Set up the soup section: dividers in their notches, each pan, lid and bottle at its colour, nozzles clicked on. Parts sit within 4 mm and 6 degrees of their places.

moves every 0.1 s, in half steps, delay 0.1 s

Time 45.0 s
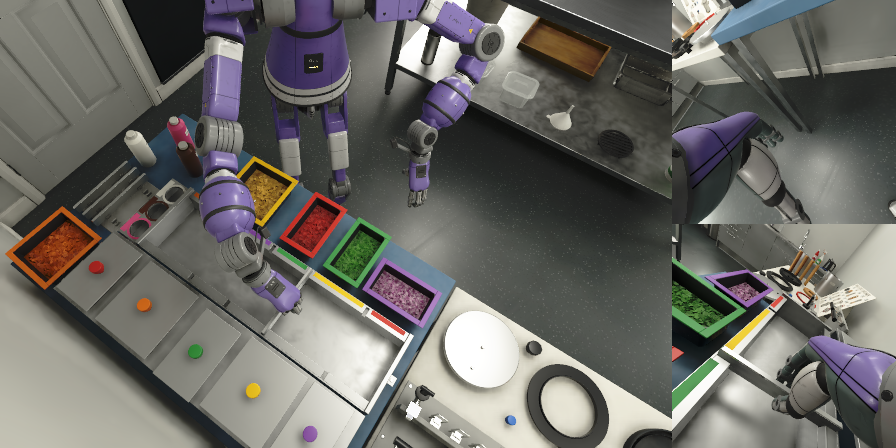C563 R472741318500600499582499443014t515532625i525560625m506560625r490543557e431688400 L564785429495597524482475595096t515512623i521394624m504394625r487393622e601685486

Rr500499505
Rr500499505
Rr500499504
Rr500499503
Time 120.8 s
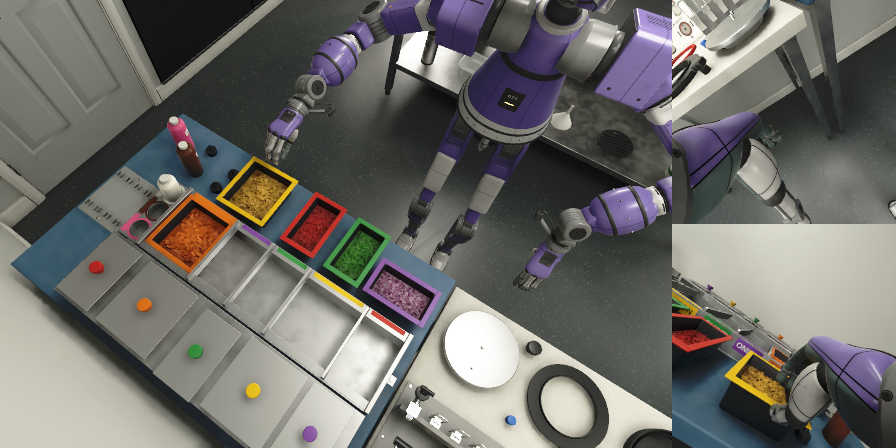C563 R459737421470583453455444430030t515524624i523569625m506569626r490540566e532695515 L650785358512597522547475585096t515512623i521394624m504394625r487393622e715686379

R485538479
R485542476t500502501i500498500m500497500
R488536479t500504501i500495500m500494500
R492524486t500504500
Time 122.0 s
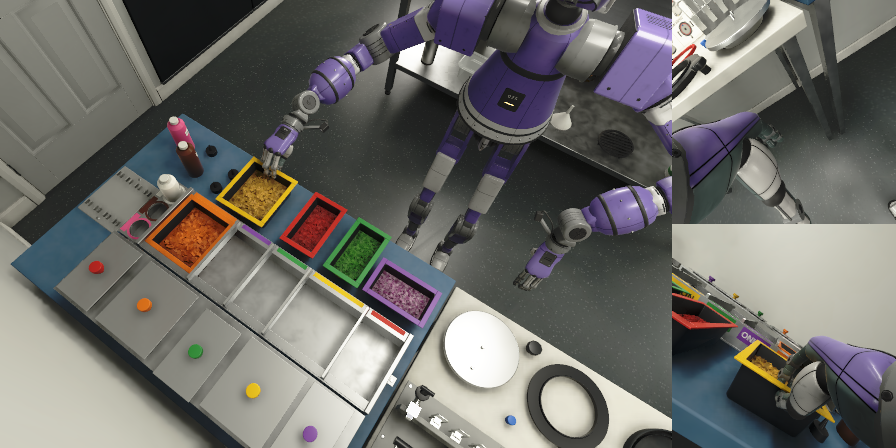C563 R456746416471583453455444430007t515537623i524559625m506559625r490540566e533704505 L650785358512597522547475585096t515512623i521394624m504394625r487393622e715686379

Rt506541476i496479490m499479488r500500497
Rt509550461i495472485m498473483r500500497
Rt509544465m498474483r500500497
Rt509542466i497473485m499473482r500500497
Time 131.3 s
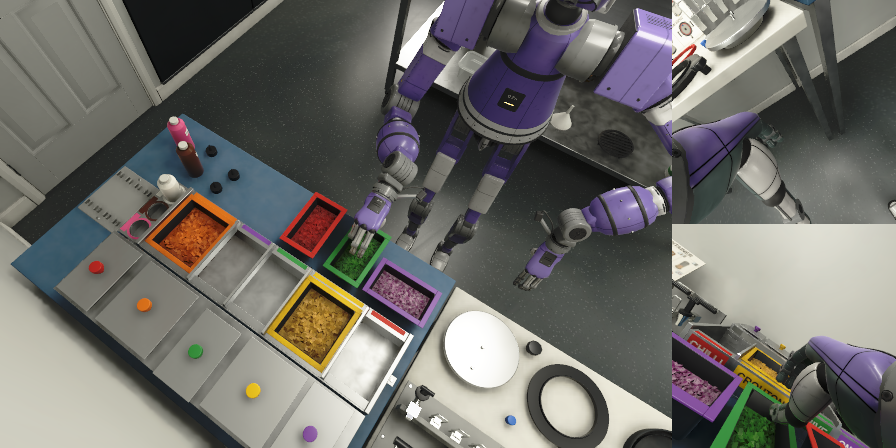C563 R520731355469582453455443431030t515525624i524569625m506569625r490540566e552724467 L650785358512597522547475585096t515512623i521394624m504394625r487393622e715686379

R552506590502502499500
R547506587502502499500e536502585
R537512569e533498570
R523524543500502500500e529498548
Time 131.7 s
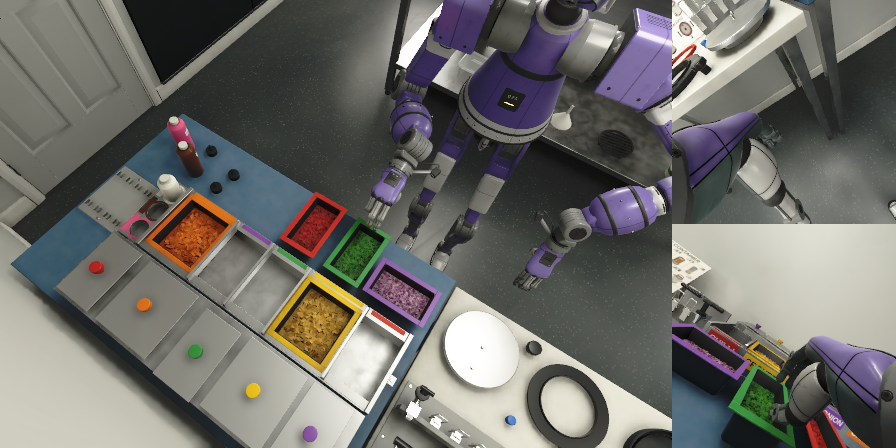C563 R530732373469583453454444431030t515525624i524569625m506569625r490540566e560725485 L650785358512597522547475585096t515512623i521394624m504394625r487393622e715686379

R511526519e521500522
Re510500507
hold
hold
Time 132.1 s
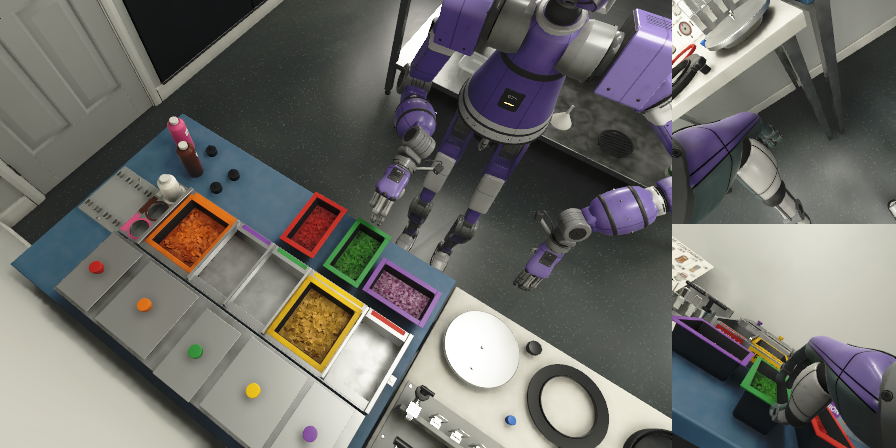C563 R531735375468583453454444432030t515525624i524569625m506569625r490540566e563725488 L650785358512597522547475585096t515512623i521394624m504394625r487393622e715686379

hold
hold
R497514492
R493528483502502499500
R488538477
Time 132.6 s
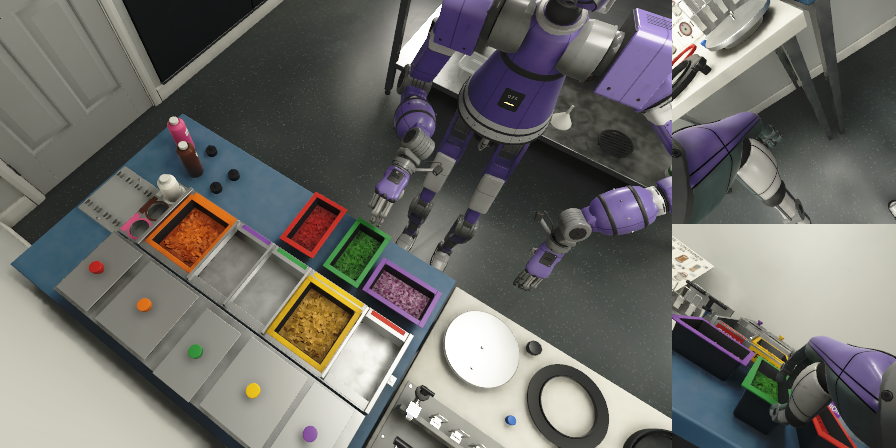C563 R530738373469583454453444432030t515525624i524569625m506569625r490540566e563725486 L650785358512597522547475585096t515512623i521394624m504394625r487393622e715686379

R487540475500500500500t500502500i500499500m500497500
R487536482t500504500i500496500m500495500
R491526487m500495500
R495512493t500504501i500496501
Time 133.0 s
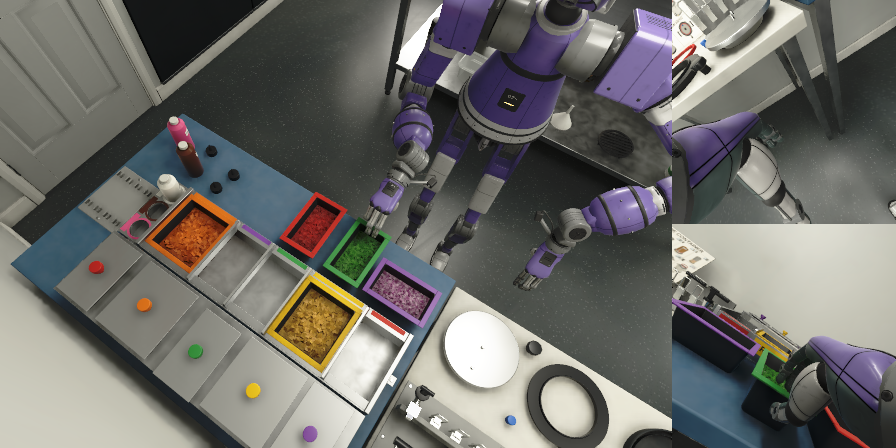C563 R528746369469583454453444432023t515528624i524566625m506565625r490540566e564726483 L650785358512597522547475585096t515512623i521394624m504394625r487393622e715686379

Rt500505499i499499500m500497499
Rt502524492i498489497m500488495r500501498
Rt500503500i500495500m500495500r500500501
Rt499498502m500498502r500500501
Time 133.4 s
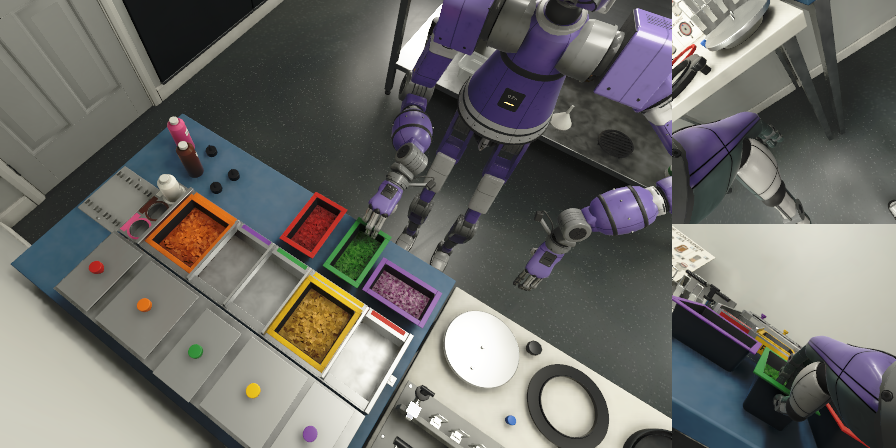C563 R528746369469583454453444432002t516541621i523558624m506558624r490540565e564726482 L650785358512597522547475585096t515512623i521394624m504394625r487393622e715686379

Rt499489503i501499501m500504502
Ri500496500
Ri500495500
Ri500495500
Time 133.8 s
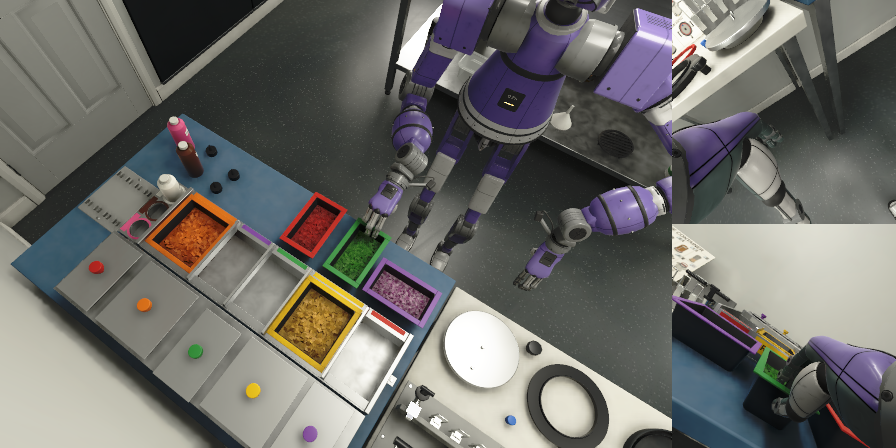C563 R528746369468583454453444432014t515530624i524557626m506561626r490540566e564726482 L650785358512597522547475585096t515512623i521394624m504394625r487393622e715686379

Rt501516495i498494497m500492497r500500499
Rt505539482i496484492m499481491r500500497
Rt509551465i494476485m498474484
Rt509546464i494472483m498478485r500500497
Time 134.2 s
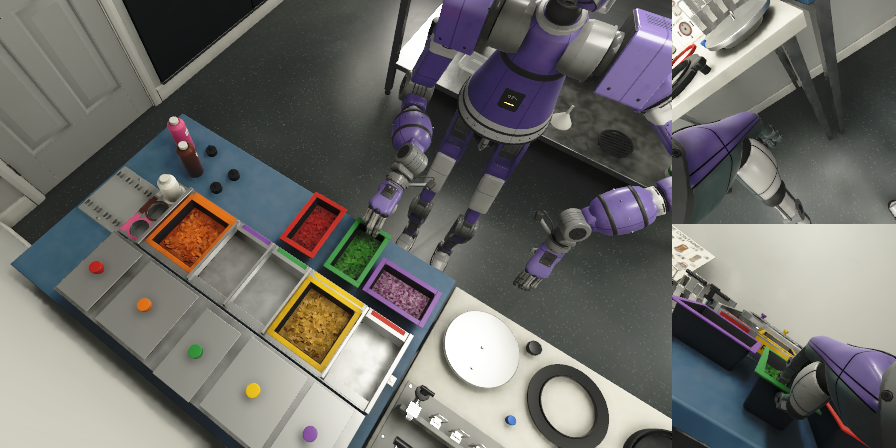C563 R528746369469583454453445432000t515542621i523553624m507555623r490540564e564726482 L650785358512597522547475585096t515512623i521394624m504394625r487393622e715686379

Rt509545465i494471482m497476484r500500497
Rt509544466r500500497
Ri493470481r500500497
Rr500501497
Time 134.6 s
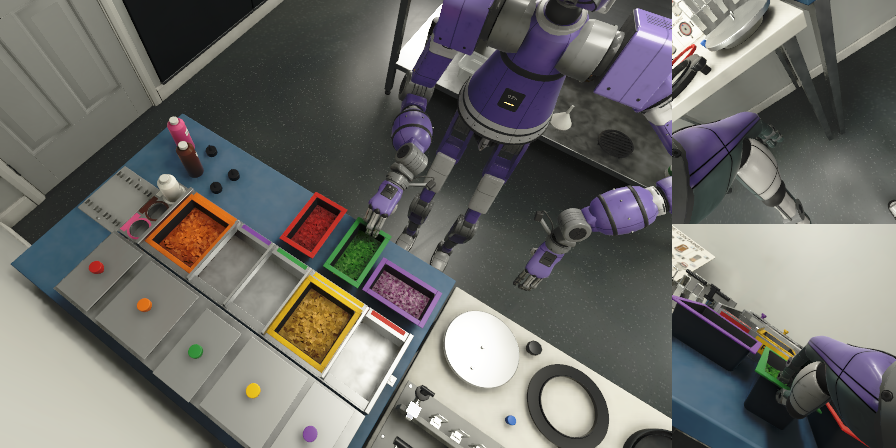C563 R528746369469583454453445432000t515543621i523554624m506555623r490540560e564726482 L650785358512597522547475585096t515512623i521394624m504394625r487393622e715686379

R500500500
R500488500
R500466500r500501498
R500436500e472494495
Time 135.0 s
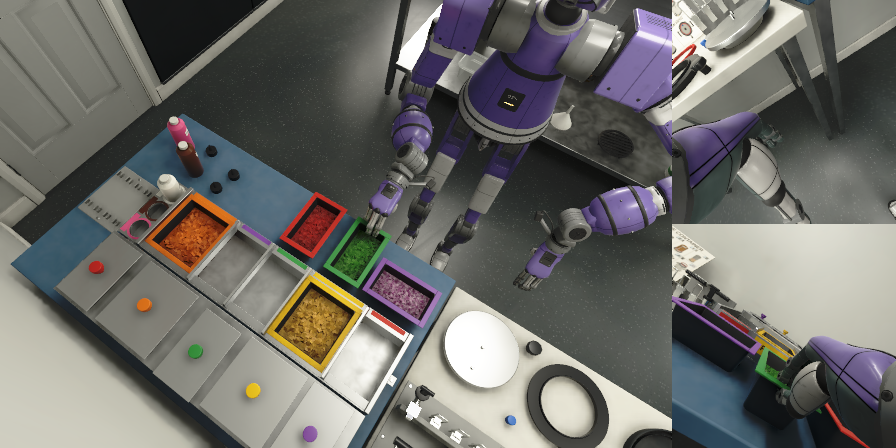C563 R528743369469583454453445431000t515543621i523553624m506555623r490542558e563726482 L650785358512597522547475585096t515512623i521394624m504394625r487393622e715686379

R499410498e462492488
R492394496m498475482r500501499e454492474
R479392491e449490460
R457404481e442484450
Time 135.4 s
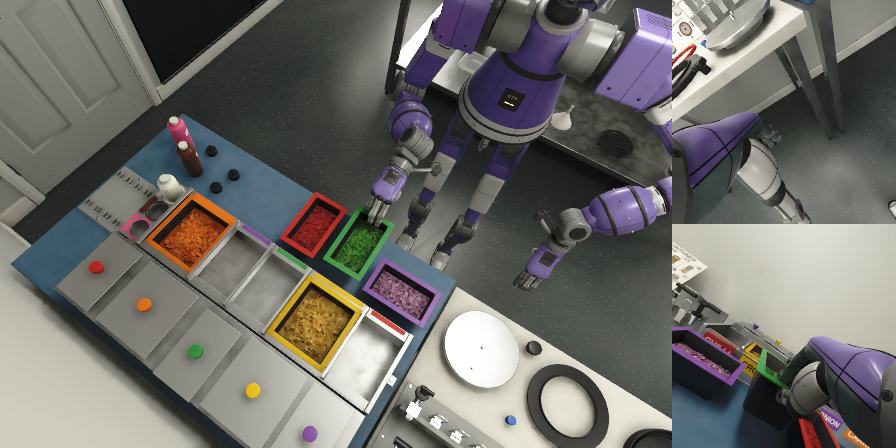C563 R526723368469583455453445431000t515543621i523553624m506555623r490543556e554724477 L650785359512597522547475584096t515512623i521394624m504394625r487393622e715686379

R433420469e434476446
R417450459498502501500e434472449
R405472453
R402490452496500501500
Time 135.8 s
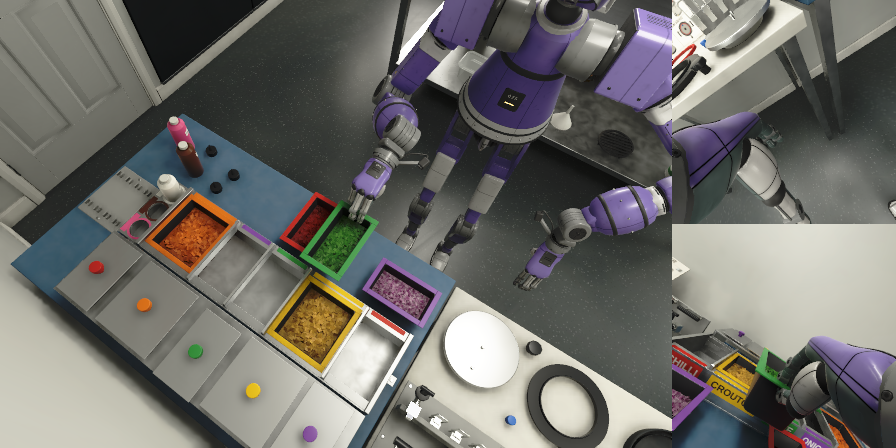C563 R510712360468583455452445432000t515543621i523553624m506555624r490543556e540718466 L650785359512597522547475584096t515512623i521394624m504394625r487393622e715686379

R396494451
R396500451t509543467
R396500451
R399504452
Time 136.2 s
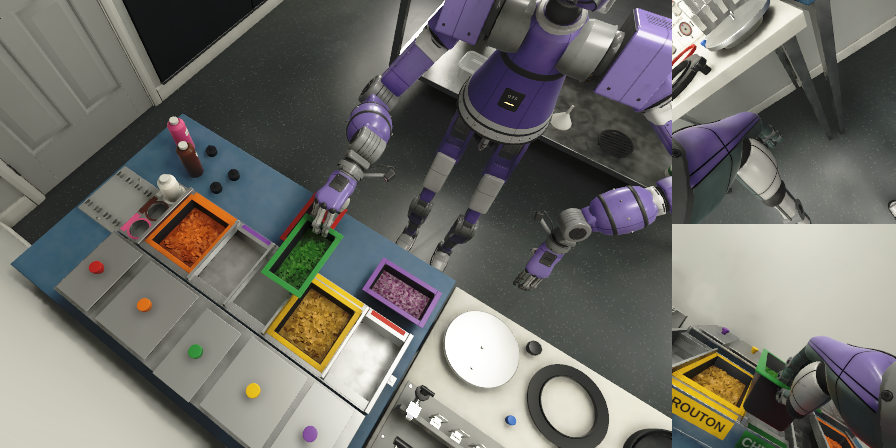C563 R488711350469583454452444432000t515543621i523553624m506555623r490543556e530711458 L650785358512597522547475585096t515512623i521394624m504394625r487393622e715686379

R400508453497502502500
R422528463
R454560477
R481576491
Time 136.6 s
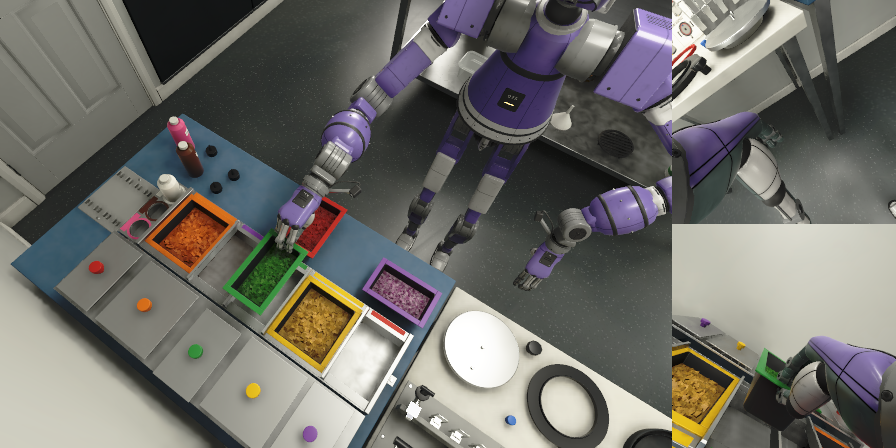C563 R471717342468582453452443433000t515543621i523553624m506555623r490543556e526705449 L650785358512597522547475585096t515512623i521394624m504394625r487393622e715686379

R499568498
R503542500
Rt508543468i493469480m498475482
hold
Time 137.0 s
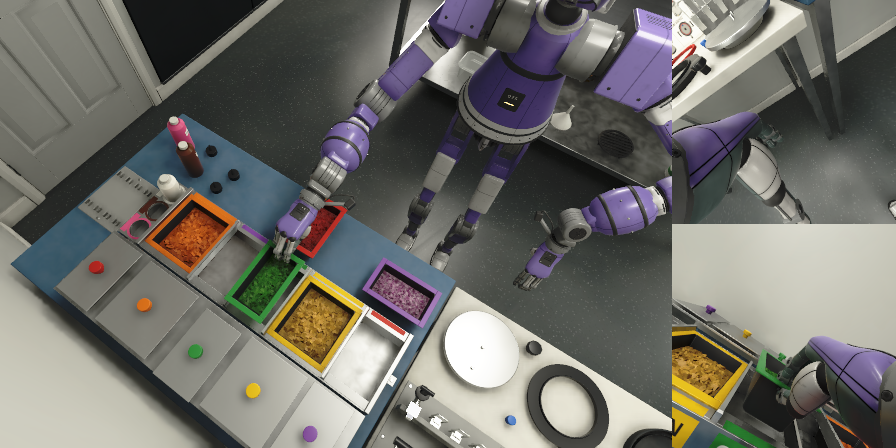C563 R471727342468582453452443433000t515543621i523553624m506555623r490543556e528707449 L650785358512597522547475585096t515512623i521394624m504394625r487393622e715686379

hold
hold
hold
R502506499500502497500
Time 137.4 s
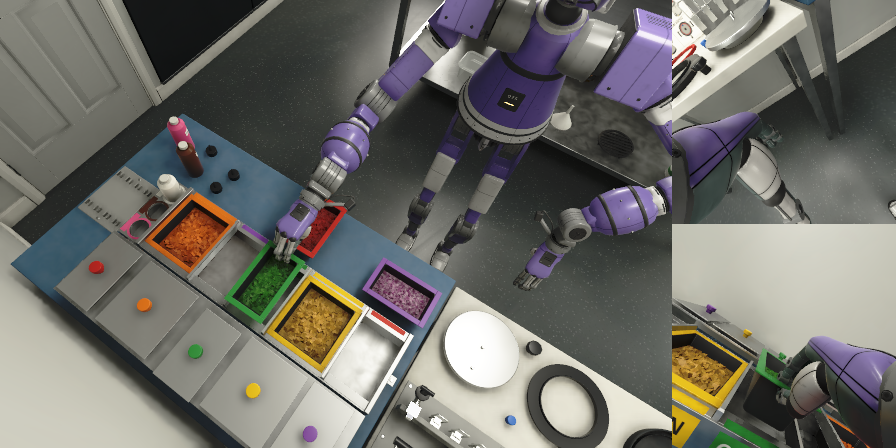C563 R471727342468582453452443433000t515543621i523553624m506555623r490543556e528707449 L650785358512597522547475585096t515512623i521394624m504394625r487393622e715686379

R502512499500502493500
R503514498500502490500
R503514498500502490500
R503514498500502490500
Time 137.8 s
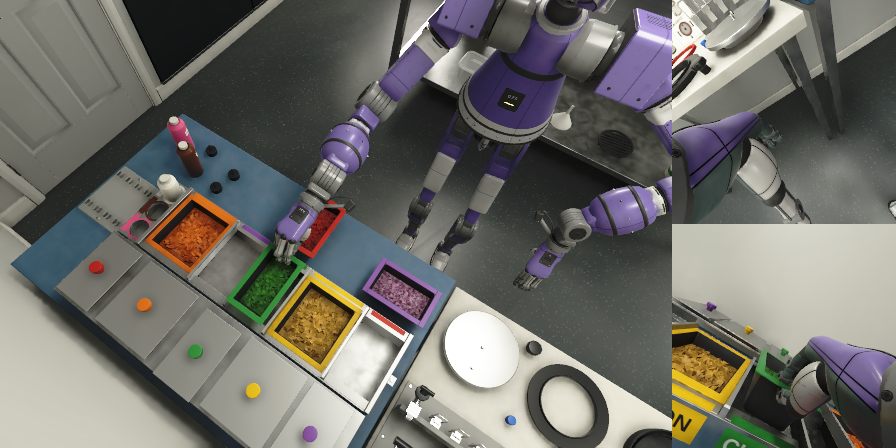C563 R471730342473585454447447434000t515543621i523553624m506555623r490543556e529707448 L650785358512597522547475585096t515512623i521394624m504394625r487393622e715686379

R503512498501502492500
hold
Rt508542469m498474481
hold
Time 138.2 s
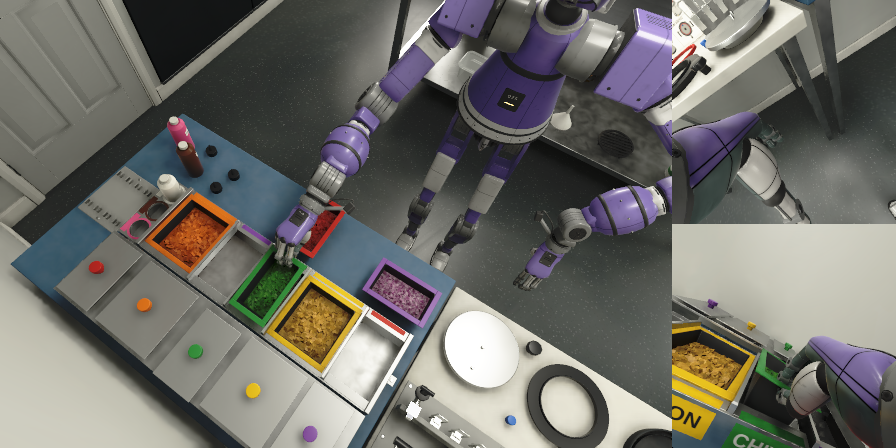C563 R472732341476586455445450433000t515543621i523553624m506555623r490543556e529707447 L650785358512597522547475585096t515512623i521394624m504394625r487393622e715686379

hold
R498512501498500497500
R497524502495500493500
R495520506
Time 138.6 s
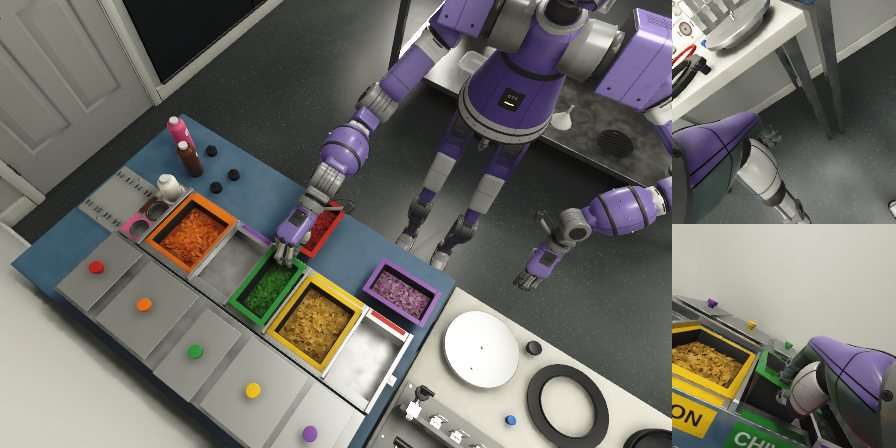C563 R472734341478586454443450434000t515543621i523553624m506554623r490543556e529707447 L650785358512597522547475585096t515512623i521394624m504394625r487393622e715686379

R491508509
R493506505501500504500
R498510501504500509500
R503510498507498510500
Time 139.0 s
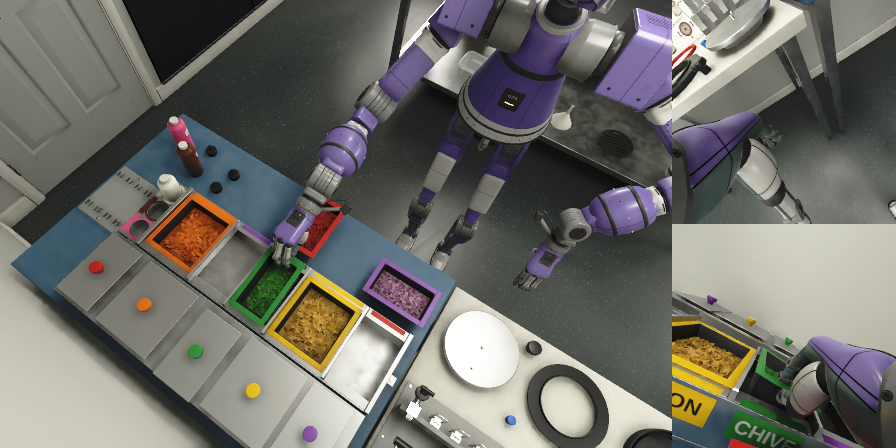C563 R471737342476586455445450433000t515543621i523553624m506555623r490543556e529707447 L650785358512597522547475585096t515512623i521394624m504394625r487393622e715686379

R503510498506498508500t506534480i495476486m499479486
R502506499503500505500t502513495i498491496m500492496
Rt500499500i500501500m500501500
Ri500501500m500501500
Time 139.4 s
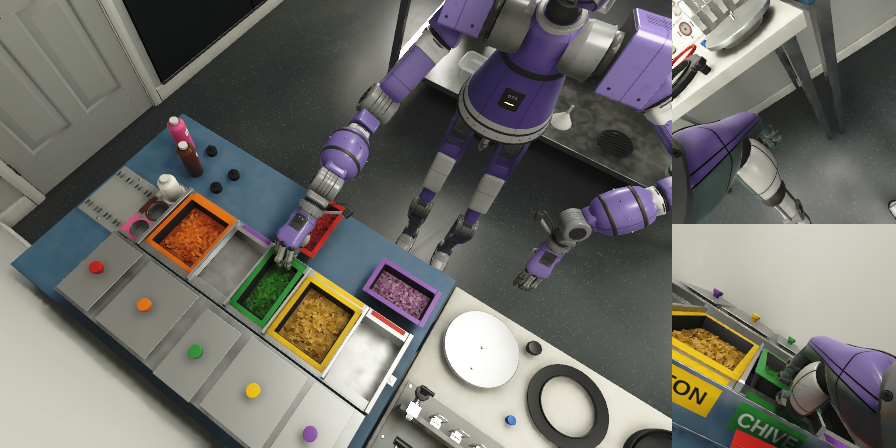C563 R471738342473587458447450431000t515542622i523555625m506556624r490543556e530707446 L650785358512597522547475585096t515512623i521394624m504394625r487393622e715686379

Rt500499499i500501499m499501499
Rt500498499i500501499m500501499
Rt500493501i500505500m500505500r500499502
Rt500484503i500513501m500513501r500499505
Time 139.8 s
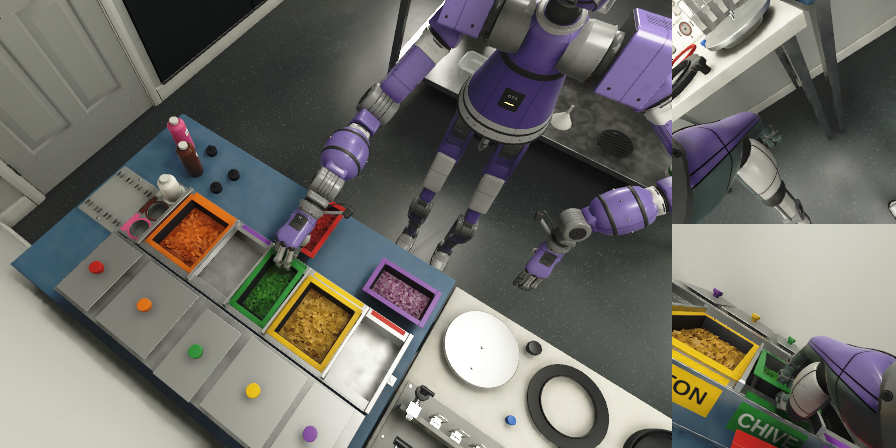C563 R471738342473586458447450432004t515540621i523558624m506559624r490543556e530707446 L650785358512597522547475585096t515512623i521394624m504394625r487393622e715686379

Rt500481504r500497506
Rt501479504m500506501r500498506
Rt500480503i500502500r500499505
Rt500479503
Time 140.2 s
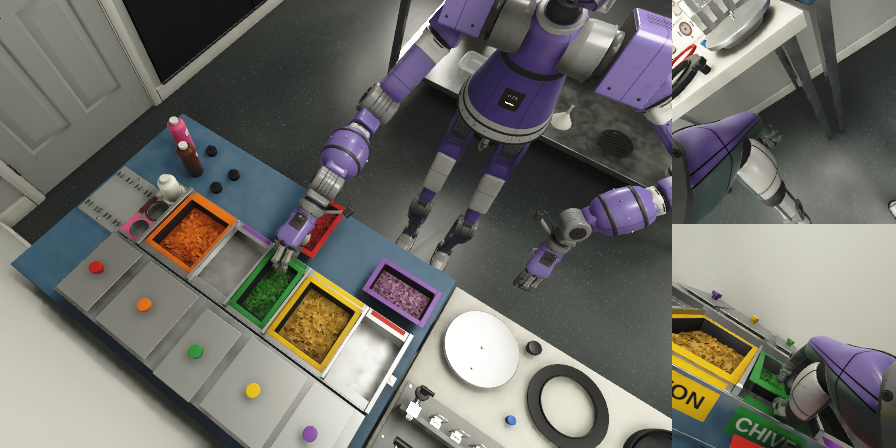C563 R471736342473586457447449432024t516531622i523570625m506570625r490540564e529707446 L650785359512597522547475585096t515512623i521394624m504394625r487393622e715686379

Rt500479503r500500502
R502510503t500479503
R503510505t500479502
R503510505t500479502
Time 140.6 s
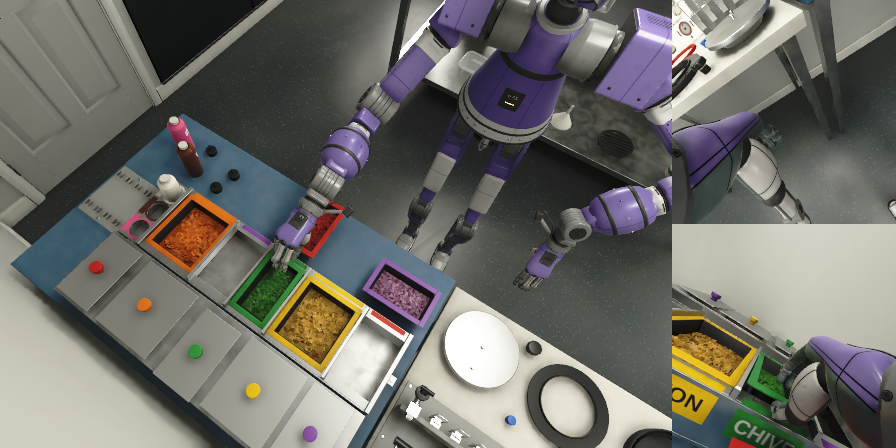C563 R471736342473586457447449432028t516527624i523570625m506570625r490540566e529707446 L650785359512597522547475584096t515512623i521394624m504394625r487393622e715686379

R502508506t499479502
R503506508
R503506508
R505506507t498484500
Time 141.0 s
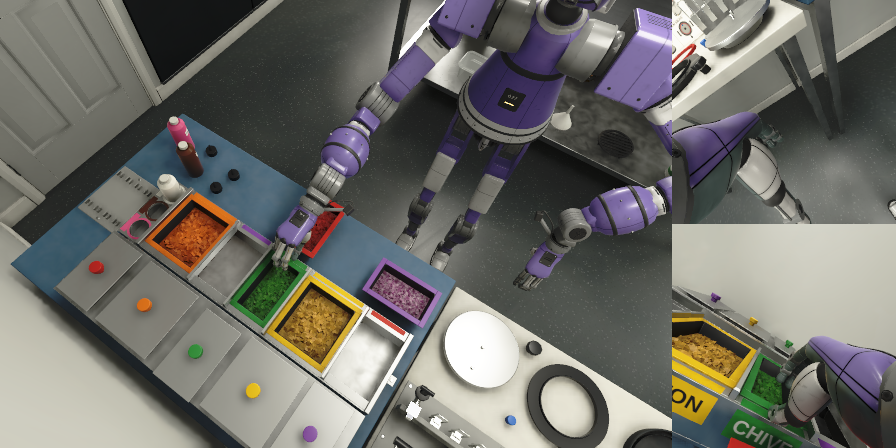C563 R471734343473586457447449432034t516521625i523570625m506570625r490540566e529707448 L650785359512597522547475584096t515512623i521394624m504394625r487393622e715686379

R503506505
R502506503t497488500
Rt499507500
R500498500t500515499
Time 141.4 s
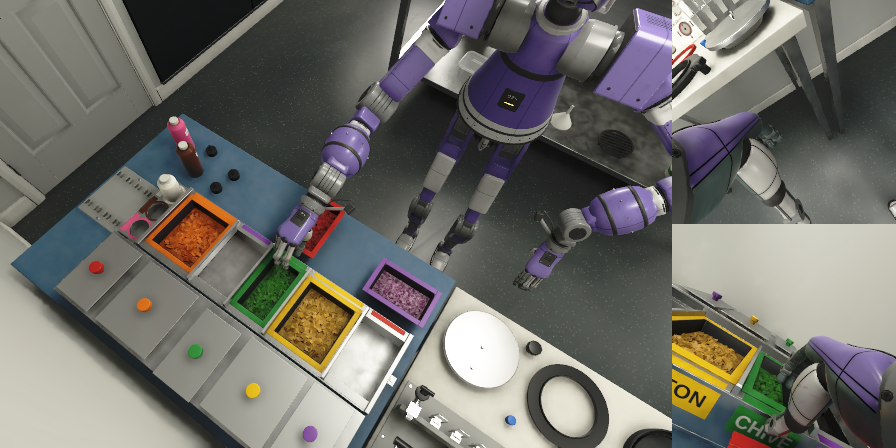C563 R472735343473587458447450432045t514510625i523570625m506570625r490540566e529708448 L650785358512597522547475585096t515512623i521394624m504394625r487393622e715686379

Rt501514499
Rt501509499
Rt501506499
R502490503t501506499
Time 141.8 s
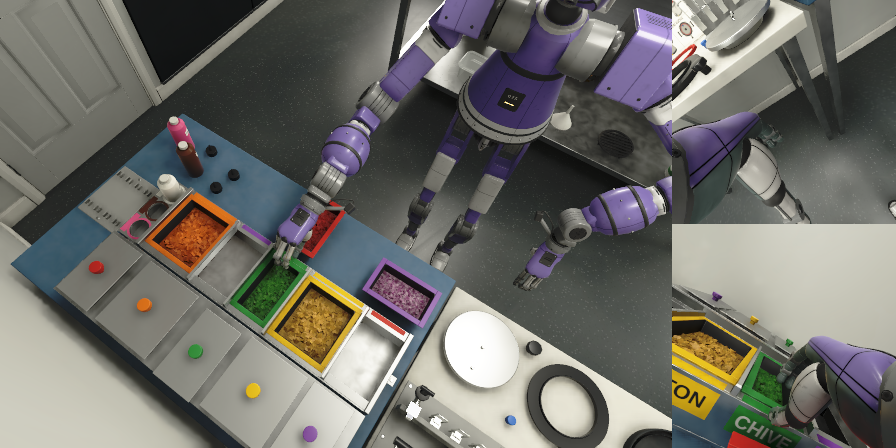C563 R472735344473587458447450432034t515521625i523570625m506570625r490540566e529708448 L650785358512597522547475585096t515512623i521394624m504394625r487393622e715686379

R505474511t501506499
R518472532500498503500t500503500
R534486562t500499501
R546498585500496503500
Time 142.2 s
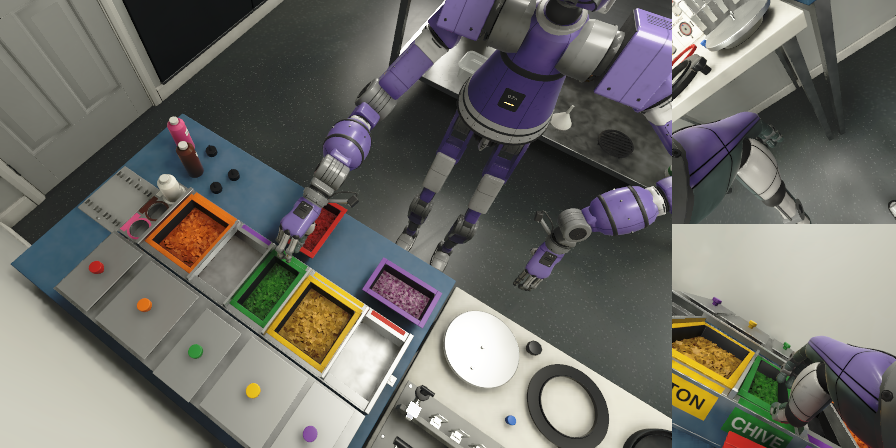C563 R476730350472586457448449431029t515526624i523570625m506570625r490540566e530710457 L650785358512597522547475585096t515512623i521394624m504394625r487393622e715686379

R550502594498496504500e514524608
R554504596e520518611
R552506593497498502500
R552506593497496502500
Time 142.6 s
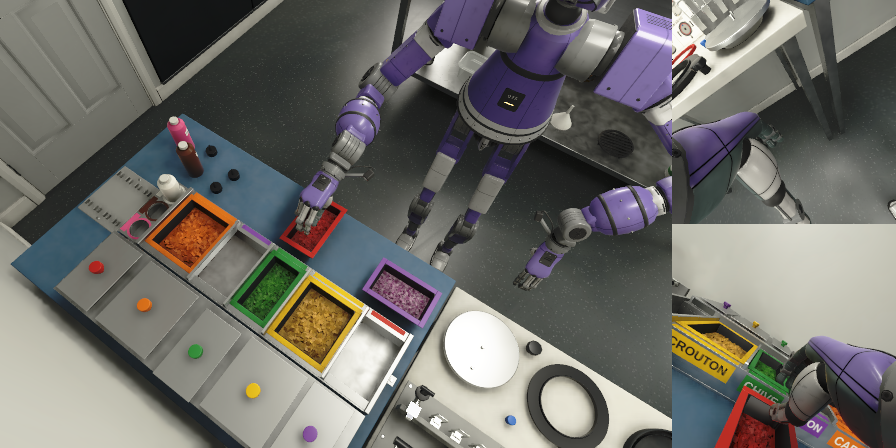C563 R487731370471585455451447431030t515525625i523570625m506570625r490540566e535715479 L650785358512597522547475585096t515512623i521394624m504394625r487393622e715686379

R553508595500496503500
R551504592500496503500
R550506590500496503500
R540514573
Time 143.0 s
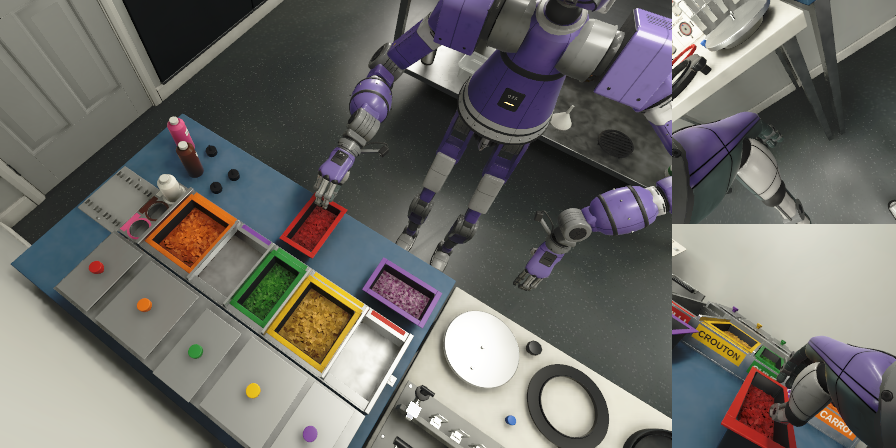C563 R498732389470583454454445430030t515525625i523570625m506570625r490540566e543713501 L650785358512597522547475585096t515512623i521394624m504394625r487393622e715686379

R523524543498500501500
R512526521
R503516508
hold
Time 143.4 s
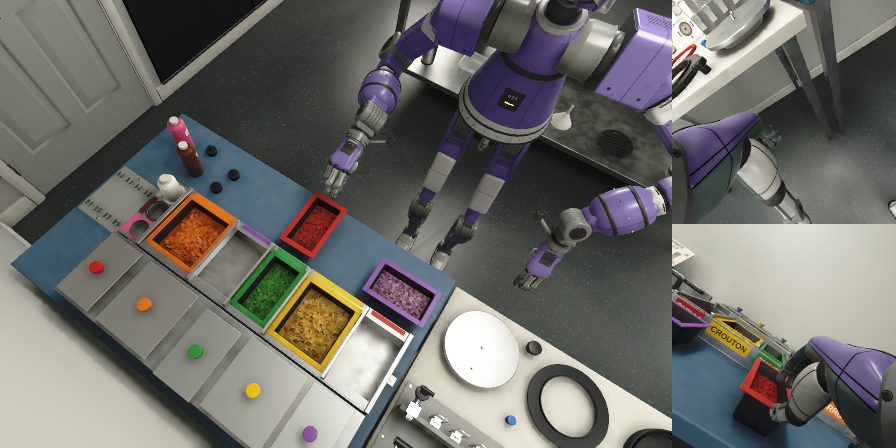C563 R501736395470583453455444431030t515525625i523570625m506570625r490540566e550713506 L650785358512597522547475585096t515512623i521394624m504394625r487393622e715686379

hold
hold
R496512491
R490526483
R487538478
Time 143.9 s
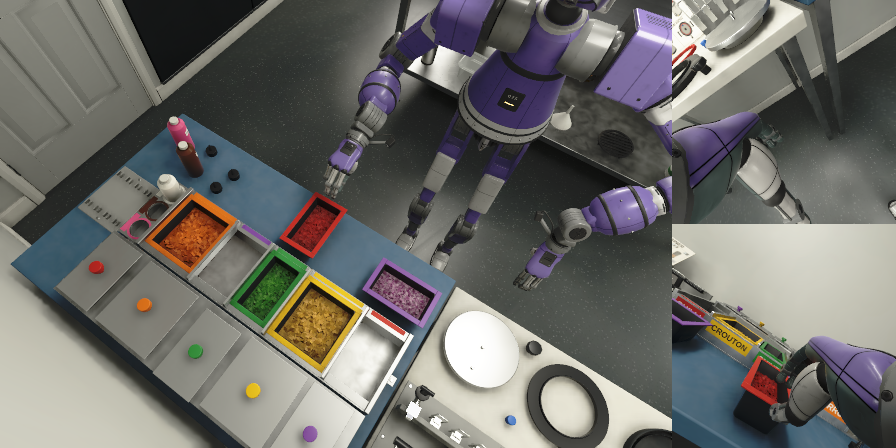C563 R501737394470583453455444431030t515525625i523570625m506570625r490540566e549715504 L650785358512597522547475585096t515512623i521394624m504394625r487393622e715686379

R485542476t500504500i501497500m501497500
R486536480t500506500i501495500m501495500
R491524487i500495500m500495500
R495512493t500507498i499497499m500497499
